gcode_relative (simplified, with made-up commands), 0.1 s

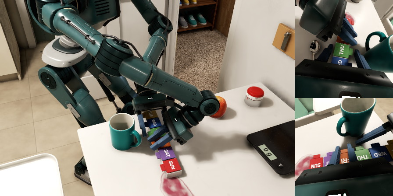R 460 -358 33, -61 -47 -64, -62 78 2, 23. L 446 -303 28, 51 -64 -58, -78 -62 -1, 68. Camera 666 -900 696, -30 71 -64, 92 40 1

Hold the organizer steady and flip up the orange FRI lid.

T1 G91 G1 X0.0 Y0.0 Z0.0 A0.0 B0.0 C0.0 S12.6
T2 G91 G1 X0.2 Y-0.9 Z0.3 A0.0 B0.0 C0.0 S62.8
